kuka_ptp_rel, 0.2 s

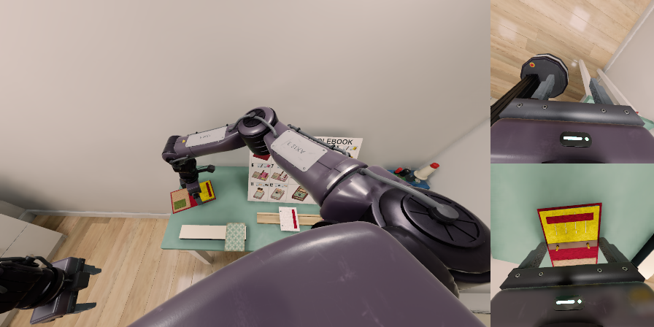R joints 81 2 -114 56 -65 5 65, 540 -16 821, 0 0 -100, -99 12 0, 104. L joints 108 82 -127 127 -73 -9 34, 330 330 919, 0 0 -100, 99 -15 0, 70. Torso joints 781. Base. Head -29 52. Camera 122 -34 1485, 54 -30 -79, -48 -88 0

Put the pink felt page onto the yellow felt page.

R: GRIP(110.0)
